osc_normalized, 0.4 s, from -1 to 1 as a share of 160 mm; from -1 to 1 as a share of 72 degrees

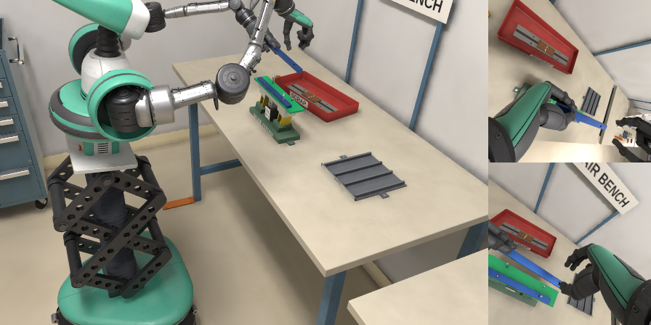R 644 -72 1195, 0 0 -100, 100 -1 0, 32, tips 15 23 124, 24 70 125, 6 70 125, -10 40 66, -22 39 60. L 646 71 1138, -2 -98 -17, -65 -12 75, 0, tips 15 -41 123, 23 -52 125, 6 -57 125, -10 -43 56, -22 -42 51. Base. Camera -112 -1315 1750, 34 74 -58, 91 -41 2

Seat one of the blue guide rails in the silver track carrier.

[0.004, 0.288, -0.062, 0.000, 0.000, 0.000, 0.34, 0.000, 0.000, 0.000, 0.000, 0.000, 0.000, 0.000, 0.000, 0.000, 0.000, 0.000, 0.000, 0.000, 0.000, 0.000, 0.000, 0.000, 0.000, 0.000, 0.000, 0.000, 1.00, 0.000, 0.000, 0.000, 0.000, 0.000, 0.000, 0.000, 0.000, 0.000, 0.000, 0.000, 0.000, 0.000, 0.000, 0.000, 0.000, 0.000, 0.000]
